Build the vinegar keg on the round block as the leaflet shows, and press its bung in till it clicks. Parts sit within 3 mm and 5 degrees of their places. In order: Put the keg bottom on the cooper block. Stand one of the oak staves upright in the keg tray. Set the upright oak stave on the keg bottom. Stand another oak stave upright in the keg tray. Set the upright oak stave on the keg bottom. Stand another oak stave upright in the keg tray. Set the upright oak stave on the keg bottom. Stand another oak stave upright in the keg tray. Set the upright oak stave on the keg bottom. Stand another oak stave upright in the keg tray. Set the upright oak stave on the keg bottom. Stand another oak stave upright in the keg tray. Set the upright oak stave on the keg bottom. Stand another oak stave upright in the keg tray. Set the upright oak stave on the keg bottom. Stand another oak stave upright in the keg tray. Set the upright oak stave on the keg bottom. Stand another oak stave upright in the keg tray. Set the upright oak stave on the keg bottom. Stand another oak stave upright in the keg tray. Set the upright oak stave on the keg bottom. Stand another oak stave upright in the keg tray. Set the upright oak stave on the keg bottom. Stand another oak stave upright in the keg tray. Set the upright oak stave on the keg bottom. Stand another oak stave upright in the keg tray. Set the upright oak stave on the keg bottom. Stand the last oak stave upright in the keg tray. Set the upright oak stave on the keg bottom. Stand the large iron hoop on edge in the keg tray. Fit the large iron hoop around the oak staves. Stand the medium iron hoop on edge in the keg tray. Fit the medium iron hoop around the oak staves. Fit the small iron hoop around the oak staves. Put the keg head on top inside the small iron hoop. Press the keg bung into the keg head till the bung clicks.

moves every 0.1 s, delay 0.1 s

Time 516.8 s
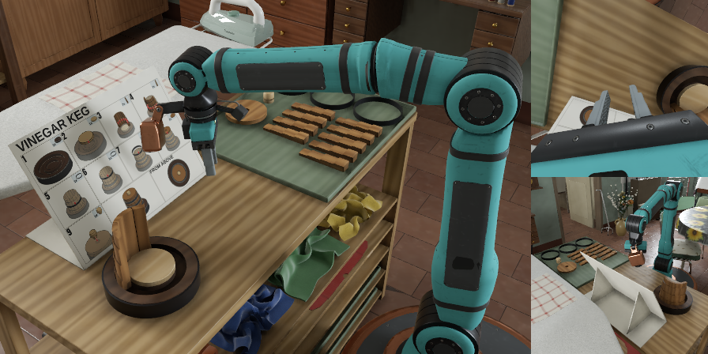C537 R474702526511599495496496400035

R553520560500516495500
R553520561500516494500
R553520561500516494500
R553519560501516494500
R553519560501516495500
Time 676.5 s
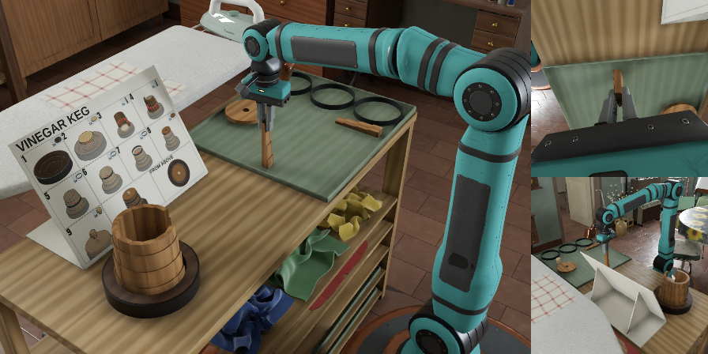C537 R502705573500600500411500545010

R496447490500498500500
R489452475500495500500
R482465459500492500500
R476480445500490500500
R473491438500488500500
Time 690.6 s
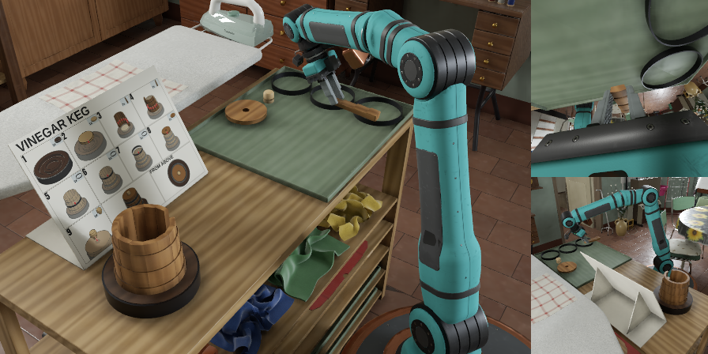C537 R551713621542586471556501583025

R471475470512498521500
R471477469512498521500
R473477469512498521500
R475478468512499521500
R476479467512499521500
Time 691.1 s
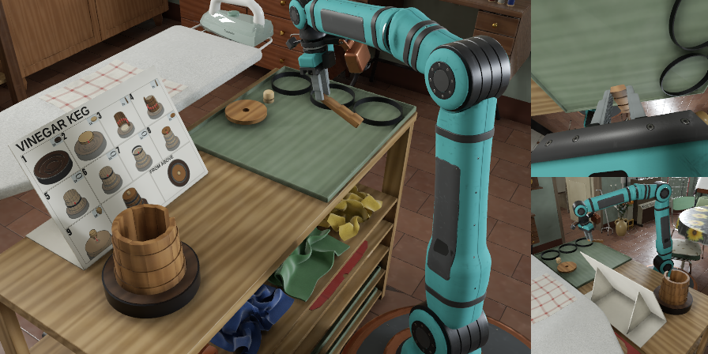C537 R539704609516598487554502584025

R477480466512498521500
R478481466512498521500
R480482465512498522500
R482484464512498522500
R483485464512498522500
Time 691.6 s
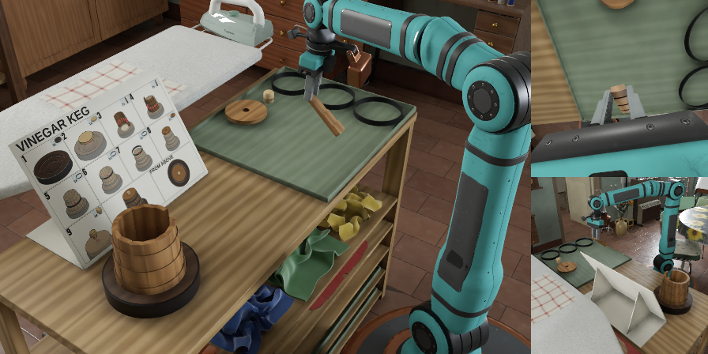C537 R530696596487599504551503586025

R484486464512498521500
R484487463512499521500
R485489463512499521500
R486491462512499521500
R488493462512498521500
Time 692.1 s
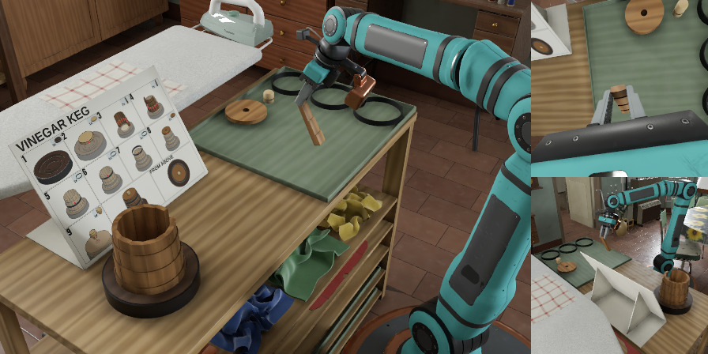C537 R523691582459589520548502588025

R488494462512498521500
R488497462512498521500
R489501463512498521500
R492513469510499517500
R495525477508499513500
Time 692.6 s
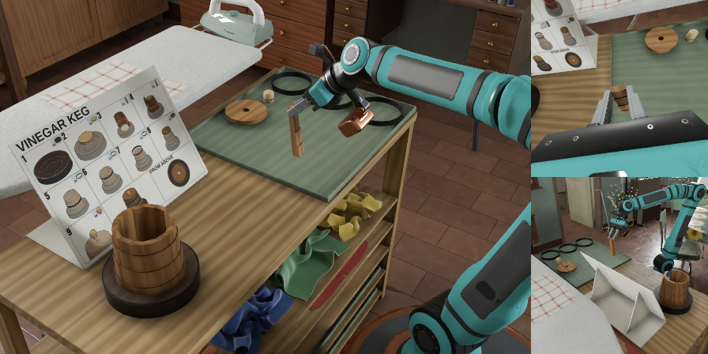C537 R518690567435569532545501589025

R497532487
R499531494
R501520497
R501510498
R501503499
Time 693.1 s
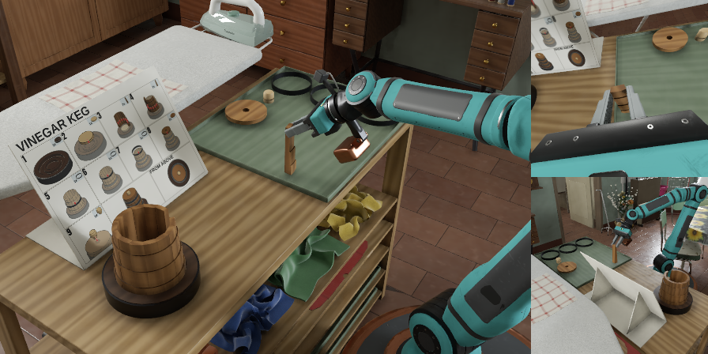C537 R516701563429561535545500589025

hold
hold
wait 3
R502499500500500501500
hold
hold
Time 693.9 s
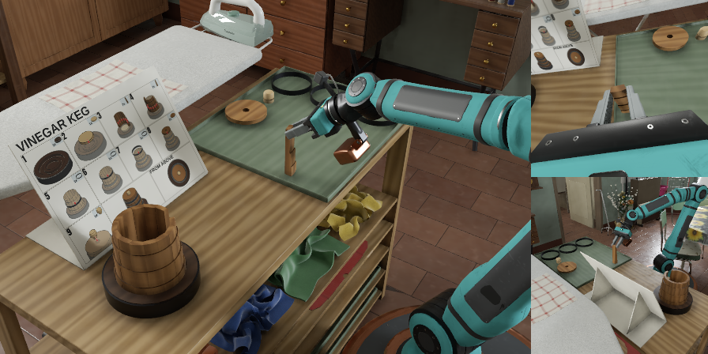C537 R516702563429561535545500589025

R501499500
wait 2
R500503500
R500506500
R500506500
R500503499500500500523
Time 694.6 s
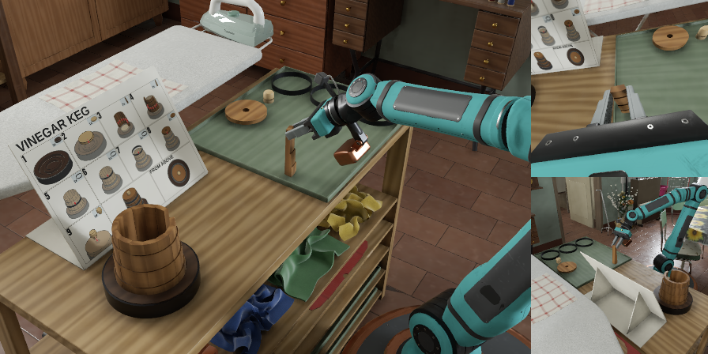C537 R516703563429561535545500589025

R501500499
hold
hold
hold
hold
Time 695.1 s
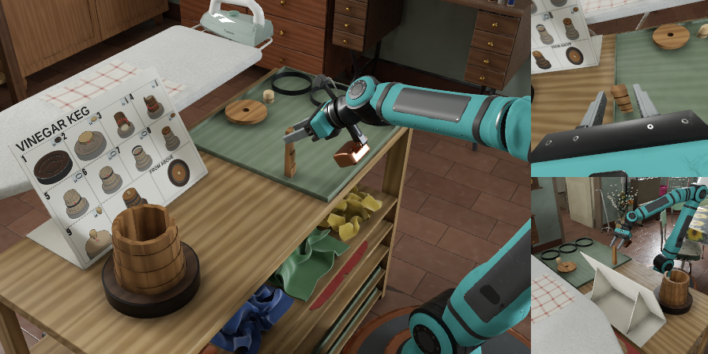C537 R516703563429561535545500589048

hold
R500500500502492495500
R500500499504484489500
R500501500506473482500
R500501500508465477500
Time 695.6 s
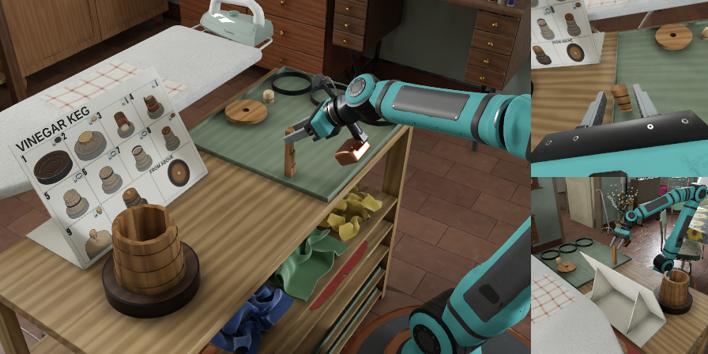C537 R516704563430564532538497592048

R500501500509459473500
R500502500510456471500
R500502499510455470500
R500501499510455470500
R500501500510455470500
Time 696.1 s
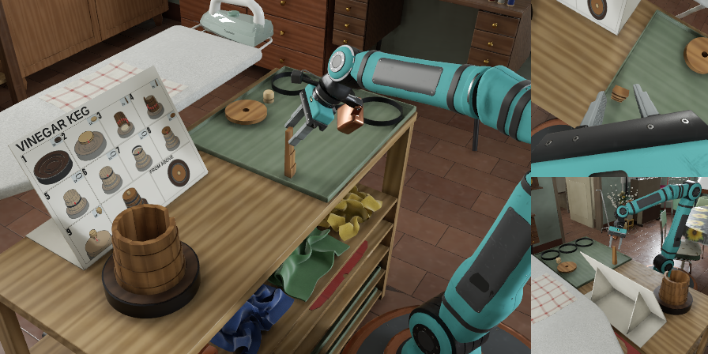C537 R516705563447585506481481596048

R500501500509455471500
R500501500509457472500
R500501500508460474500
R500500500507468479500
R500499500505476484500
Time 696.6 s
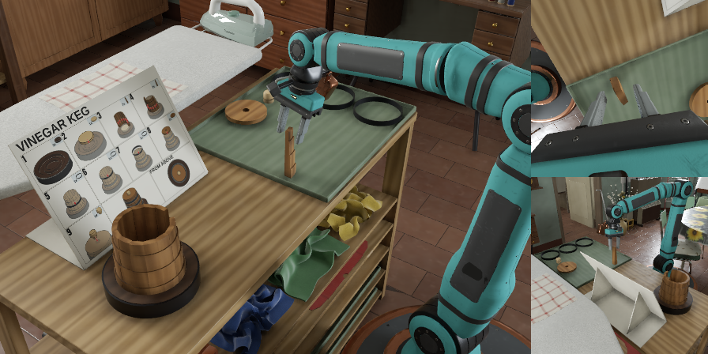C537 R516705563485599497423490563048

R500499500503486490500
R501499499502493495460
R501499499501498498460
R501499499500500500460
R501499500500500500475
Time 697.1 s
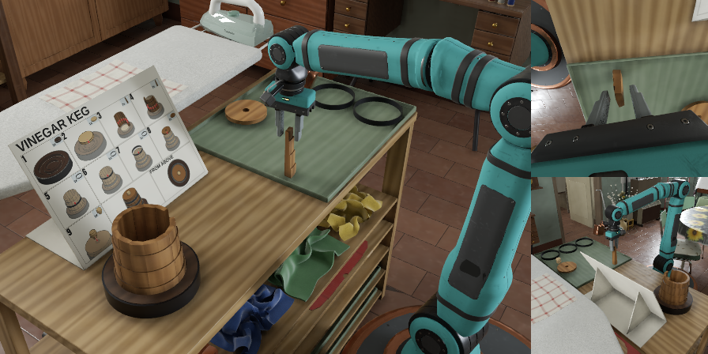C537 R516706563500600500410500544025

hold
hold
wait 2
R500487499
R500473498
R498455495500499501500
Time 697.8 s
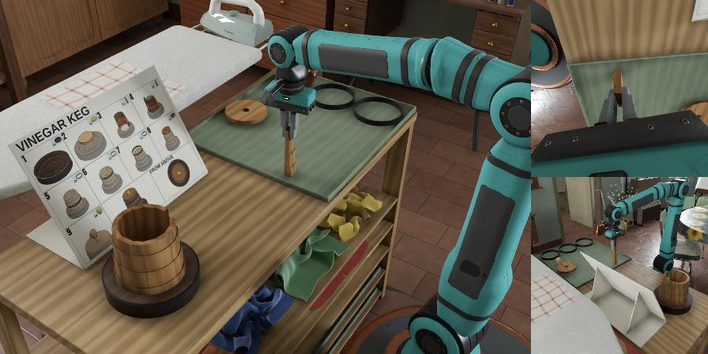C537 R516704563500600500410500544010

R495446489500496501500
R486453474500490500500
R476467459500484500500
R468484447500479500500
R464494442499477500500
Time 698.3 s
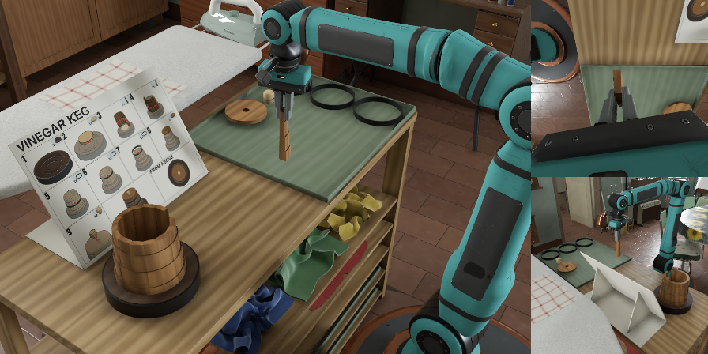C537 R511687555500600501406500534010

R463500440499476500500
R462502439499475500500
R462502439499475501500
R462502439499475501500
R463502439499475501500
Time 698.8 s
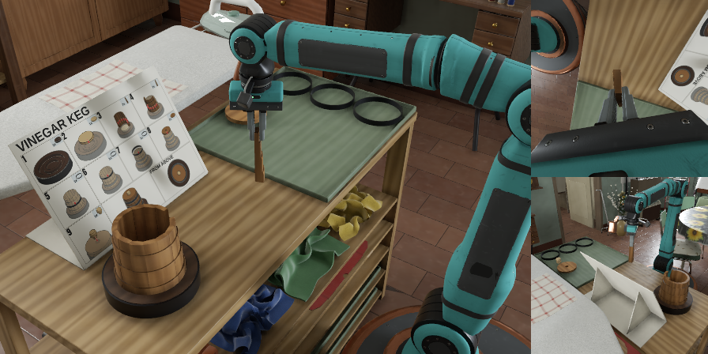C537 R495687531500600501400500500010

R463503439499475500500
R463503438499475500500
R462503438499476500500
R463502439499476501500
R464503442499477501500
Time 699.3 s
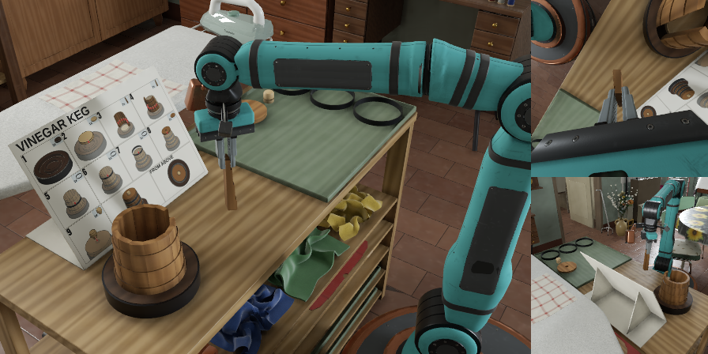C537 R479688507501600501406501466010

R467504449499480501500
R470505458499485500500
R473507468499491500500
R475508475499495500500
R477509480
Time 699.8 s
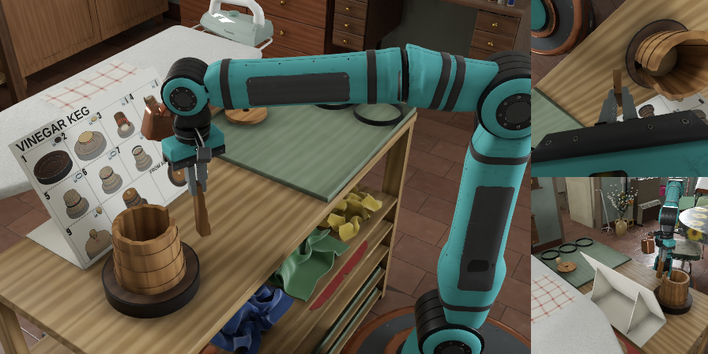C537 R466690489501600500416501445010

R480508484500499501500
R486505489
hold
hold
hold
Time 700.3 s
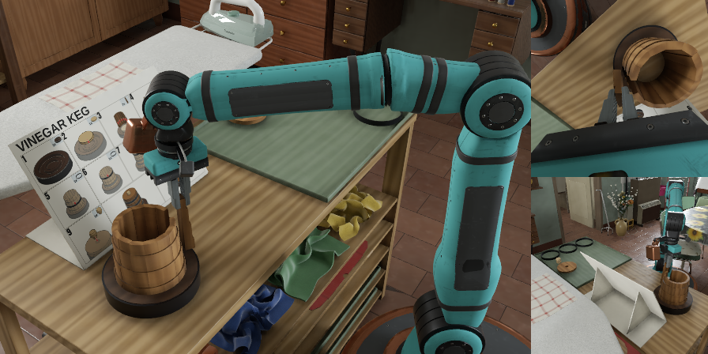C537 R459693483500600500417500444010

hold
hold
hold
R502499501
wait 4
R500499499
R498500498
R496500496
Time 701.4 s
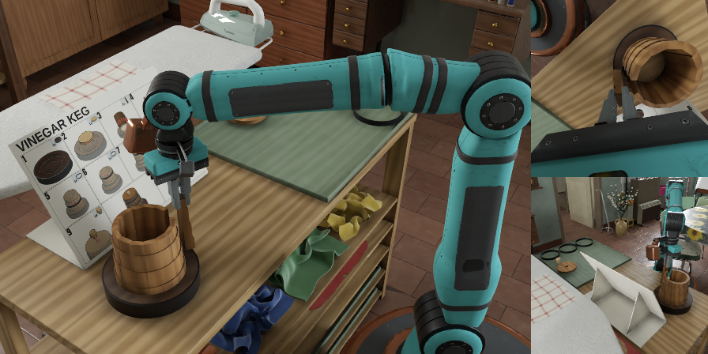C537 R459693483500600500417500444010

R495501496
R495501496
R496501496
R496501496
R496501495
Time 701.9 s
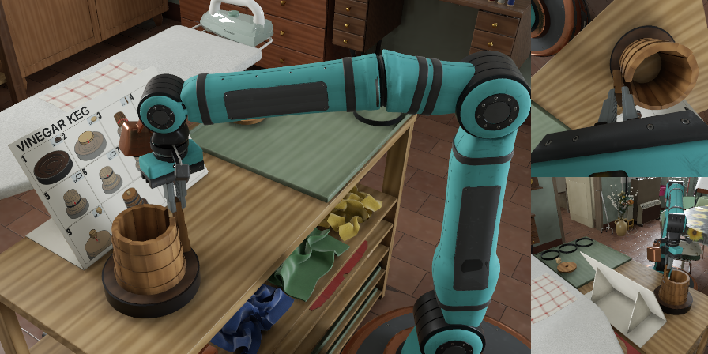C537 R457694482500600500417500444010

R495500496
R495500496
R495500496
R497502497
R499504499
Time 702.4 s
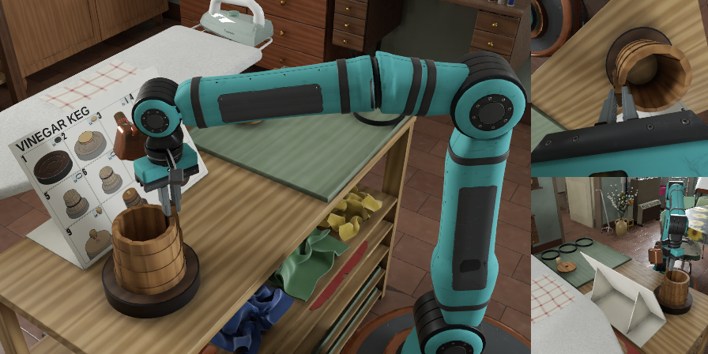C537 R455695480500600500417500444010

R501505500
R501506500
R501506500
R501506500
R501506500
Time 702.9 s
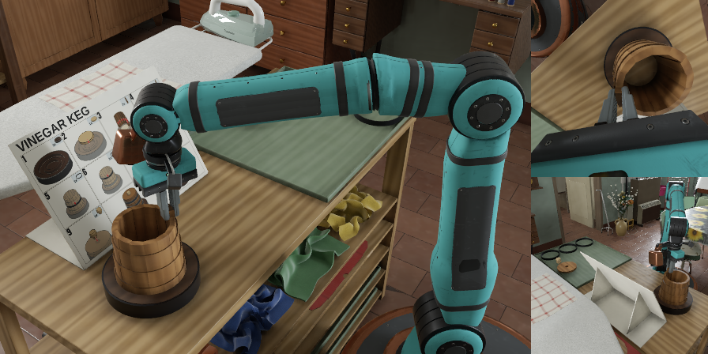C537 R454697480500600500417500444010

R502506500
R501506500
R501506500
R501505500
hold
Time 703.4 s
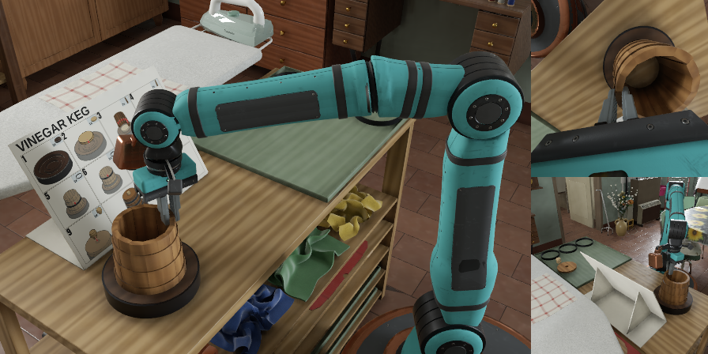C537 R454701480500600500417500444010

hold
R501499500
hold
hold
hold
hold
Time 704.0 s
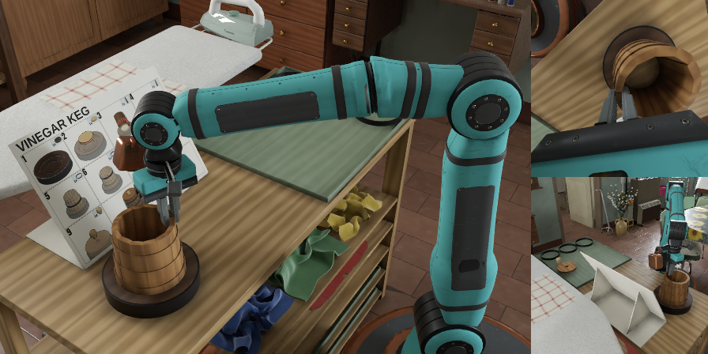C537 R454701480500600500417500444010

hold
hold
hold
hold
R501499500500500500514
R501499500500500500511
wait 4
R502487500
R503475502
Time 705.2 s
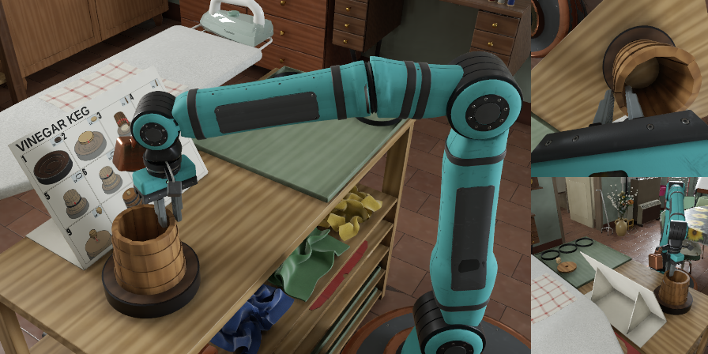C537 R454701480500600500417500444021

R507465508
R514464517
R526477532
R538493546500500500496
R546506557500499500500
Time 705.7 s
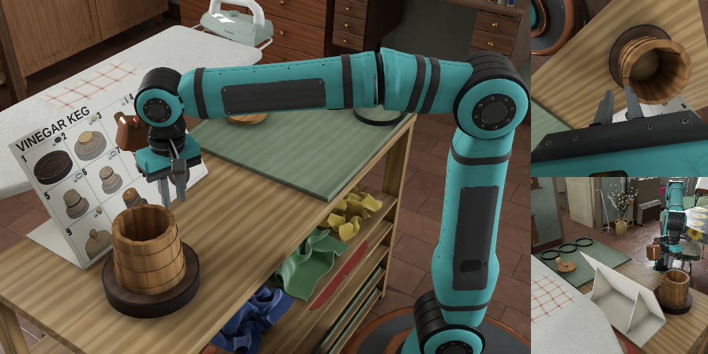C537 R457690484500600500417500444021

R549511562
R550514563
R551514563
R551515563
R551514564
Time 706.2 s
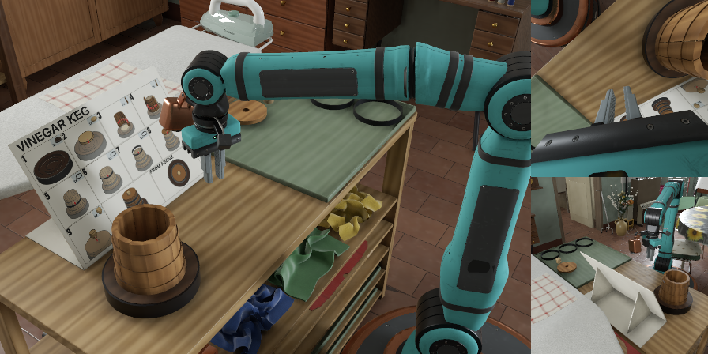C537 R476695508500600500418500443017

R550514564501499500500
R550514564
R550515563
R550514563
R551515563
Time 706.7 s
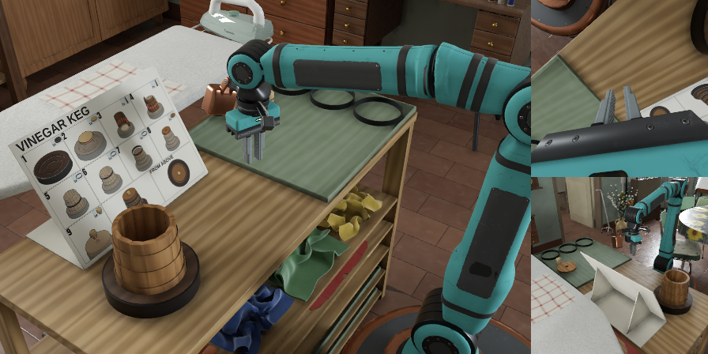C537 R496701534499600499418499443017

R550515564501499499500
R551515564
R550514564
R550514564
R550515564
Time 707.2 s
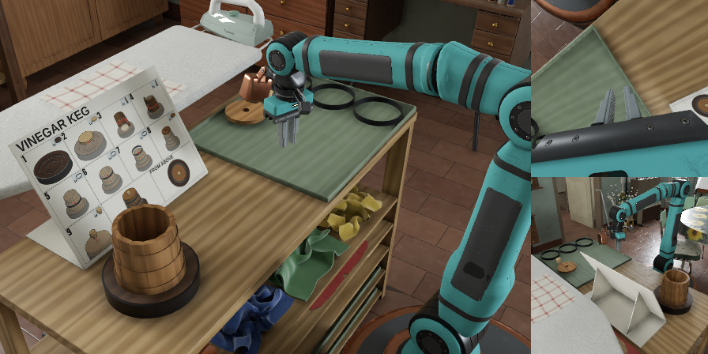C537 R517707559499600499418499442017

R550515564
R551515564501499500500
R551515564
R550515564
R550514563
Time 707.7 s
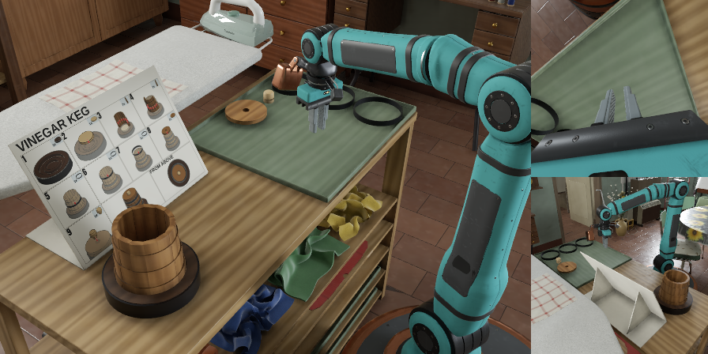C537 R537713585499600499419499442017

R550514564501499499500
R550515564
R549515563
R546514558
R541512552
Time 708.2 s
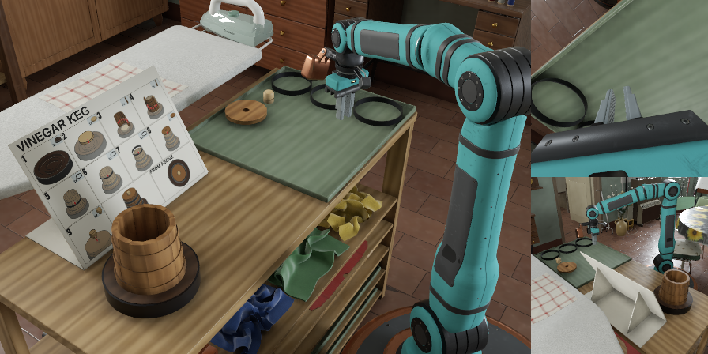C537 R557719610499600499419499441017

R532508540
R523506529
R514503517
R508501509
hold
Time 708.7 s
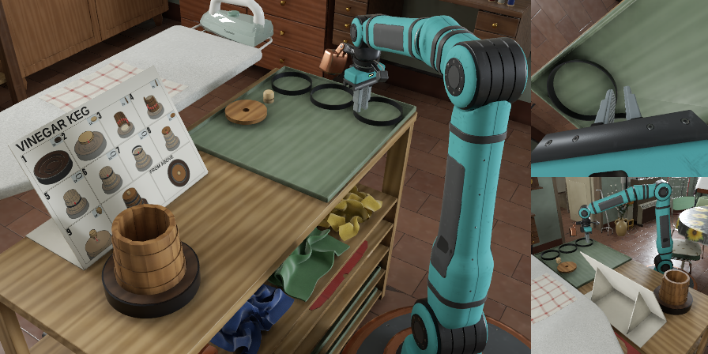C537 R570723626499600500419499441017

hold
hold
R500499500
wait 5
R500499498
R499498497
hold
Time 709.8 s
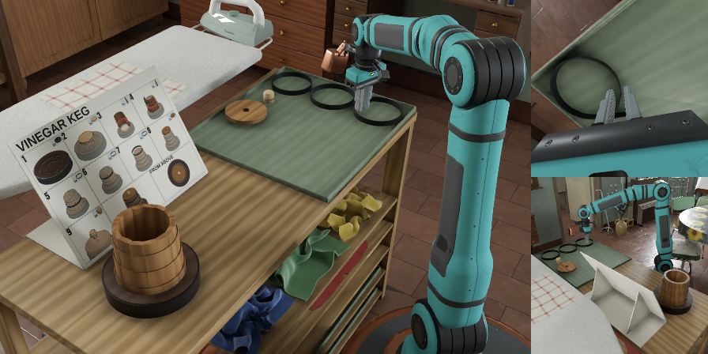C537 R570724628500600500419500441017

hold
hold
hold
R500509499
R500518500
R500525500
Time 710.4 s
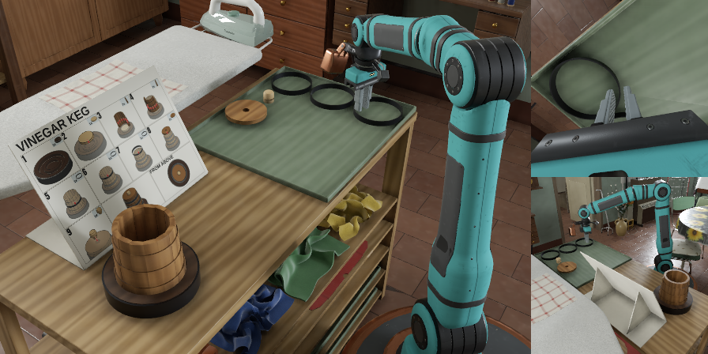C537 R570724627500600500419500441017

R500524500
R500517499
hold
hold
hold
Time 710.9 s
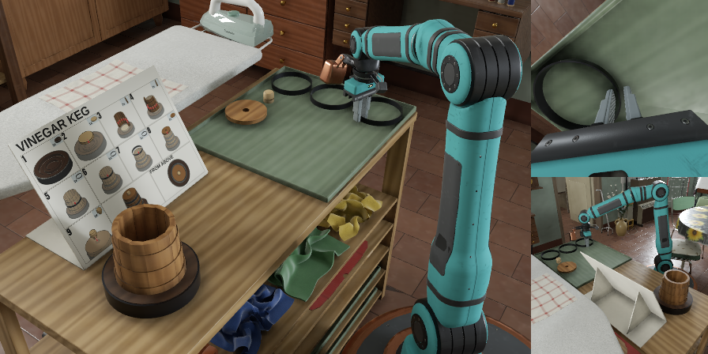C537 R570733628500600500419500441017

R500499499500500500483
hold
hold
hold
hold
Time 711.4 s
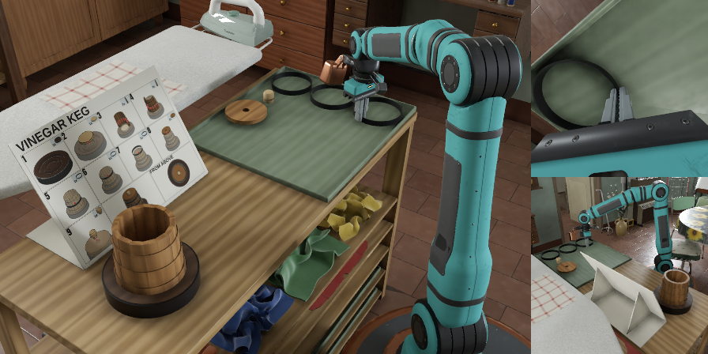C537 R570733628500600500419500441003

hold
R500486498
R499473497
R494460492498499503500
R487454487495499507500
R479459479491500512500
R472466473488500516500
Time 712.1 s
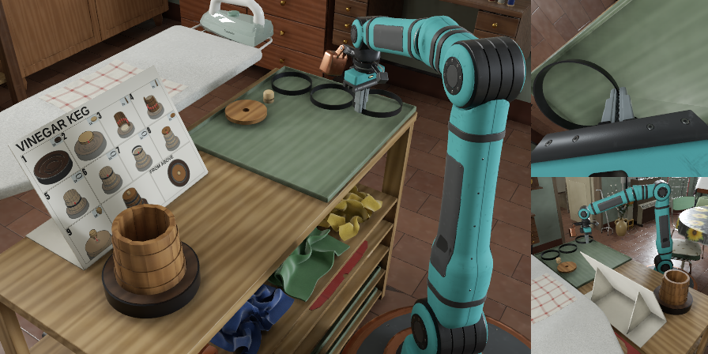C537 R568723626497600498420496440003

R469473469486500518500
R468476468486500519500
R468477468485500520500
R469477469485500520500
R469478469485500520500
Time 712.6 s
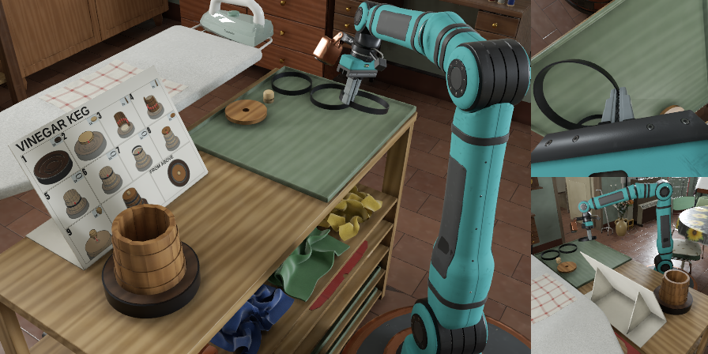C537 R556712615473594481424467444003

R470479470485500520500
R471480470485500519500
R471480471485500519500
R472480471485500520500
R472481472485500520500
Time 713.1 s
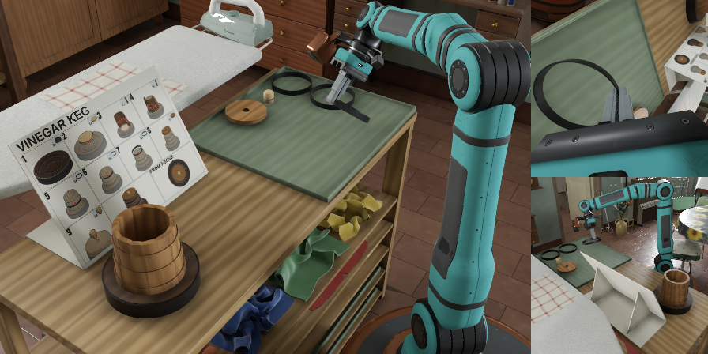C537 R544704603450578463437438454003

R474482472485500520500
R474483473485500520500
R475484473485500520500
R475485473485500520500
R475486473485500519500
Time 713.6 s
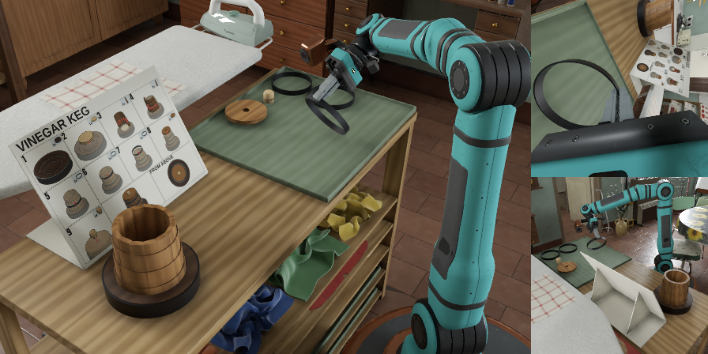C537 R533697592432553450458415469003

R475486474485500519500
R476487474485500520500
R477489475485500520500
R478494475485500519500
R480501477487500517500
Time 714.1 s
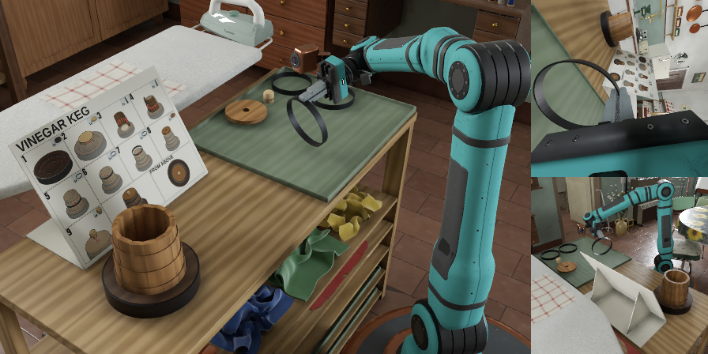C537 R523692582421521442483402487003

R485510483490500512500
R491517490494500508500
R497515495
hold
hold
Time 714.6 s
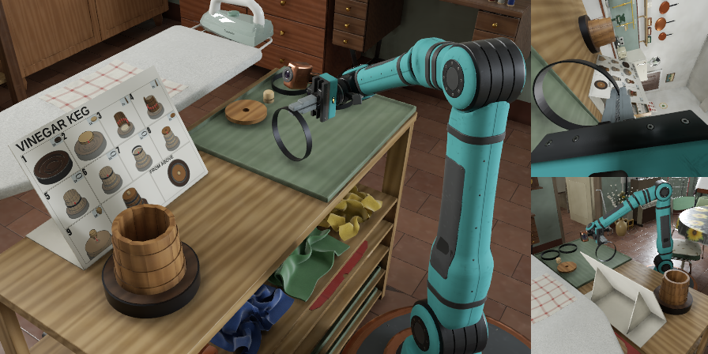C537 R517696576420500440500400500003

R500500499
hold
hold
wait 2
R500500498
R500502499
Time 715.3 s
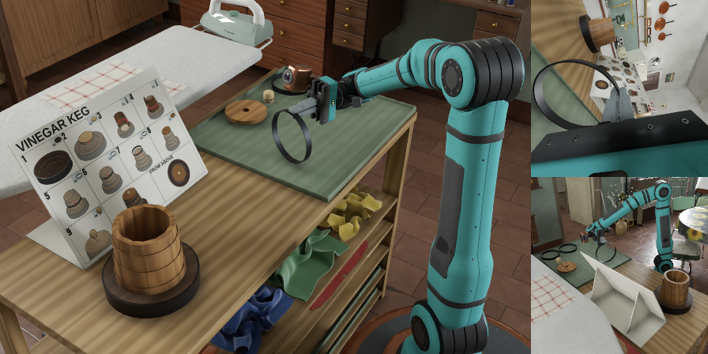C537 R517697576420500440500400500003

R500504499
R500506499
hold
hold
R500499499
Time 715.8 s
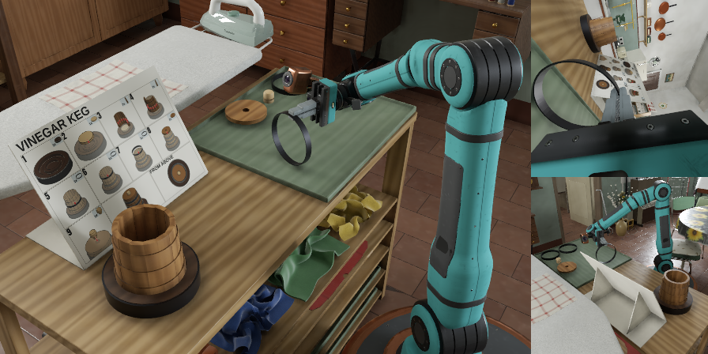C537 R517698576420499440500400500003

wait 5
R500499498500500500514
R500499498500500500510
hold
hold
hold
